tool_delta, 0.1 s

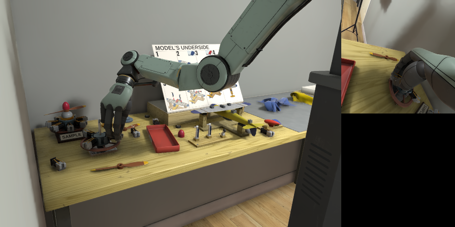R -171 331 790, -12 99 -9, -25 -12 -96, 14, tips 17 39 148, 30 72 150, 9 71 148, -14 51 67. Camera 1196, 1 31 95, 100 -2 0

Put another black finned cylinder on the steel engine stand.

R498499504500503500486t506534486i498482493m499485494r500500500
